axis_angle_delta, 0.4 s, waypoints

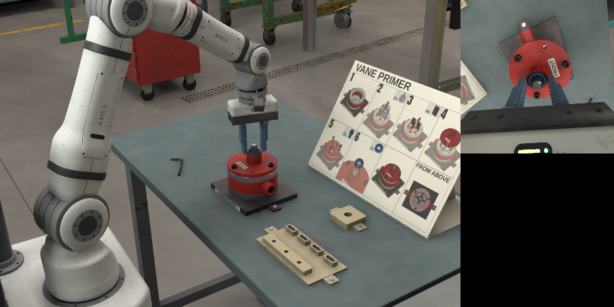R 534 125 975, 0 0 -100, -97 26 0, 37. Camera -119 -1048 1632, 40 80 -45, 88 -47 -4

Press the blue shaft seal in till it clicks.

position: -0.1 0.0 0.9; rotation: -0.45 0.58 -0.68 0.1; gripper: 4.0
